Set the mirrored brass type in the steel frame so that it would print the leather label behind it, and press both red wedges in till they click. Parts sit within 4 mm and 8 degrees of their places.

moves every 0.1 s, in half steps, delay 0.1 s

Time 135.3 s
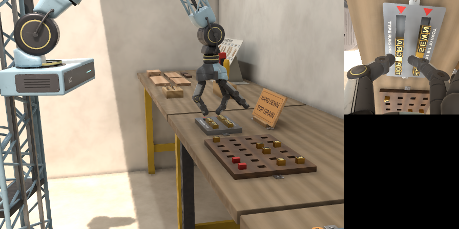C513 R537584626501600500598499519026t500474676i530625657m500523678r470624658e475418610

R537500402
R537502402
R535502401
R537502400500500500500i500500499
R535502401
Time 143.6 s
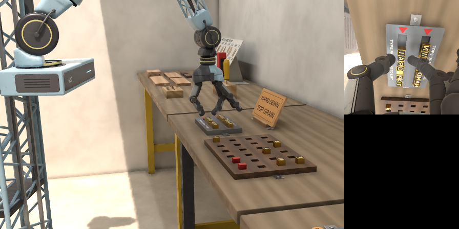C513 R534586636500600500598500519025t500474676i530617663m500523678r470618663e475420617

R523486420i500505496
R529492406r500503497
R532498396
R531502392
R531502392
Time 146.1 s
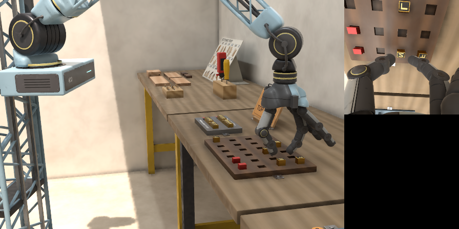C513 R573585515500600500598500519026t500474676i530625657m500524678r470624657e487445546

hold
hold
R498520501
R497536500
R499538498
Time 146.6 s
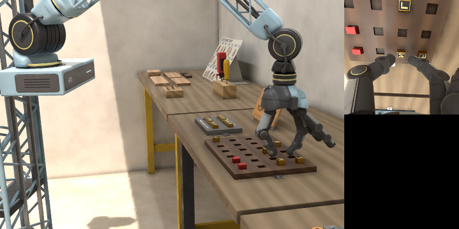C513 R573588515500600500598500519026t500474676i530625657m500524678r470624657e488446546

R502524499t500502500m500498500
R500512500t500505500m500495500
R498508501
Rt500505500m500495500
Rt500505500m500495500
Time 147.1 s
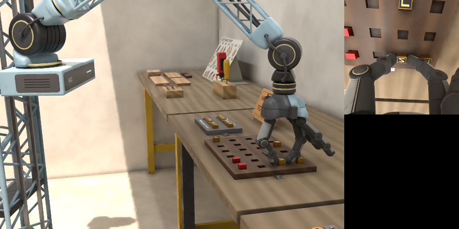C513 R573592515500600500598500519017t500479676i530625657m500520678r470624657e489449545

Rt500502499m500496498r500499501
Rt500505498i500496503m500491497r500494505
R500502500t500507497i500492507m500488495r500493506
R500490500r500492506
R501474502t500508497i500492506m500488495r500492506
R498462511i500492506m500488496r500492506
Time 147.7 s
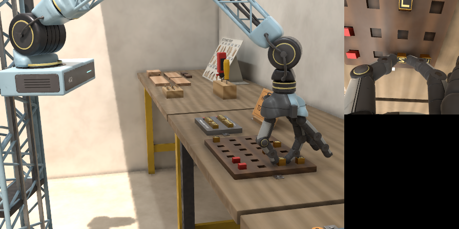C513 R573591515500600500598500519015t500480676i530618663m500518678r470617663e489449545

R494460525i500492506r500492505
R486470545i500492505r500492505
R481480564r500492505
R475490584i500497502r500492505
R472492596i500495503r500492505
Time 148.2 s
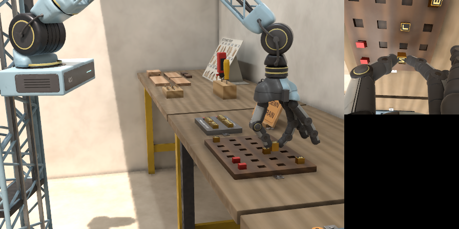C513 R569582528500600500598500519015t500480676i530606671m500518678r470604672e485437554

R470496603
R470500603i500498501r500496502
R470502603i500499500
R470502603i500499500
R470502603i500497501r500499500
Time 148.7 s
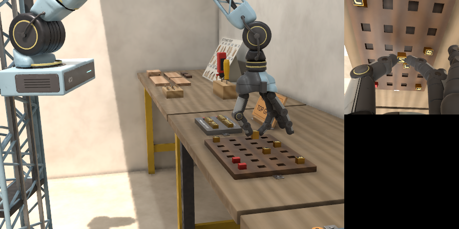C513 R561582553501600500598500519015t500480676i530602673m500518678r470597676e483429565

R470500603i500496502r500498500
R470500603i500496502
R470500603i500496502
R470502603
R470502603
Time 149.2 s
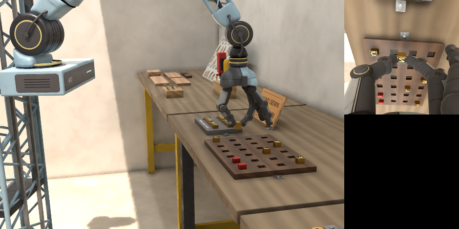C513 R551582583500600500598500519015t500480676i530597676m500518678r470595676e480422584

R469502601
R470502600
R471500602
R470500603
R470502603
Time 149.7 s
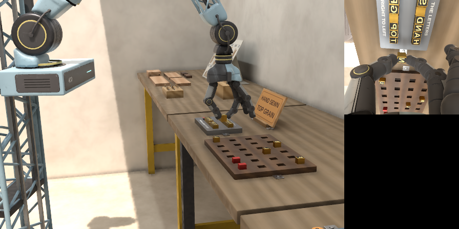C513 R544582607500600500598500519015t500480676i530596676m500518678r470595676e477419597

R469502601
R471502602
R472502599
R475506589
R476508575
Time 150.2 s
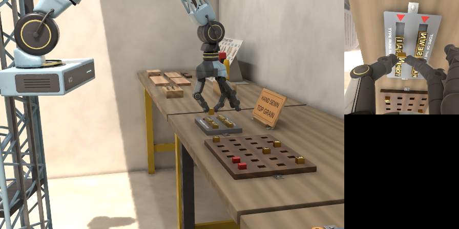C513 R535582636500600500598500519015t500480676i530596676m500518678r470595676e473418616

R482514553
R488520531
R497528510
R502530499
R502520496
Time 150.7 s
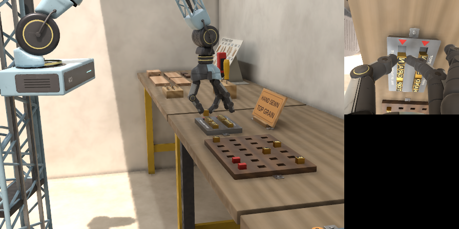C513 R532587644500600500598500519015t500480676i530596676m500518678r470595676e474420621

R499508498
hold
hold
hold
R500506497
R499510496
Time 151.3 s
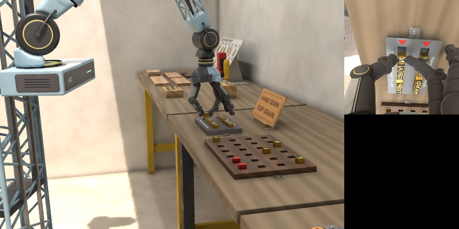C513 R532589644500600500598500519015t500480676i530596676m500518678r470595676e476421621

R500512497
R499510498
R499508498
R500506497
R500506497
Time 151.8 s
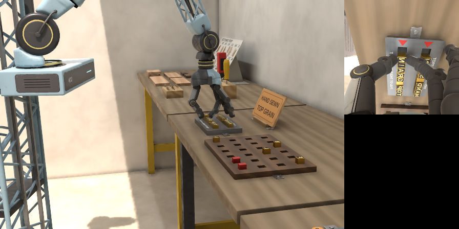C513 R532591643500600500598500519015t500480675i530596676m500518678r470595676e477423621

R500504497t500505499i500499500m500491497
R499504498t500502499m500497499
R499504498t500499500i500501500m500501500
Ri500501500
Rt500499500m500501500
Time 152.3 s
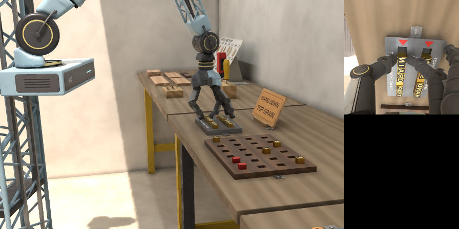C513 R532592643500600500598500519018t500478676i530597676m500520678r470595676e477423621

Rt500499500
Rt500497500m500503500
Rt500496500
Rt500497500i500505497m500503500r500505498
R500500500i500515491r500515492
R500490500i500520487r500517491
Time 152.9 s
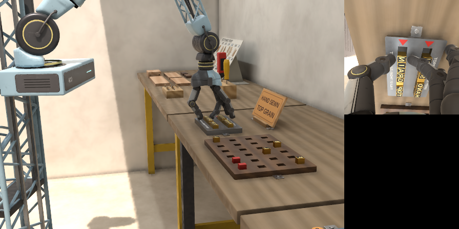C513 R532592643500600500598500519025t500475676i530599675m500523678r470598675e477423621

R500480497i500518488r500516490
R500472487i500513491r500514490
R502470473i500509493r500512491
R504476452i500505495r500509493
R506484428i500503497
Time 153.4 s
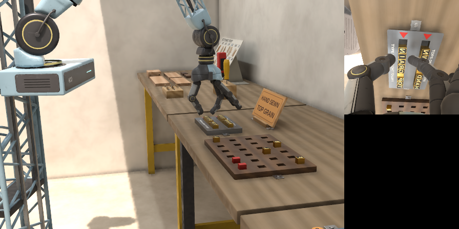C513 R533585637500600500598500519026t500475676i530622659m500524678r470623659e474418616

R507492407
R509496393r500501499
R507498387
R508500384
R509502386
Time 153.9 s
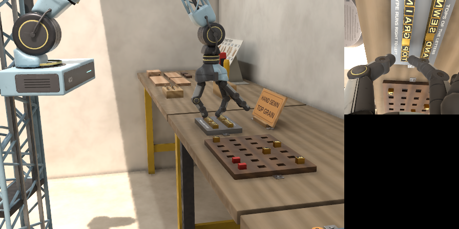C513 R535583612500600500598500519026t500475676i530624657m500524678r470624657e474416603

R509502386
R507502387
R507502387
R509502386
R509502386
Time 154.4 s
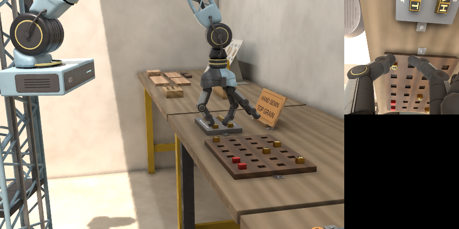C513 R538583582500600500598500519026t500475676i530624657m500524678r470625657e475417584

R509502386
R507504387
R509504388
R510502387
R509500386
